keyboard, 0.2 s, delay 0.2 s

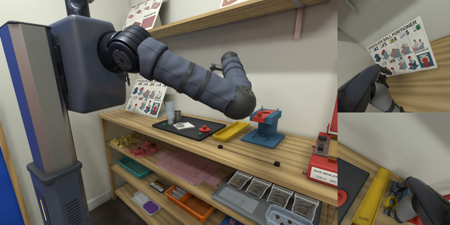R 309 186 803, -11 99 -7, 81 13 58, 23, tips 15 26 124, 24 65 126, 6 65 125, -10 43 56, -22 42 51. L -302 100 1163, 0 100 1, -31 1 -95, 72, tips 15 12 123, 15 -105 123, 6 -44 74, -10 -40 66, -21 -39 60. Base. Camera 348, -1 25 97, 100 4 0

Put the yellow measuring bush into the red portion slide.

R> d43 r7 s11 e7 j2 x15 thumb 1 1 -1
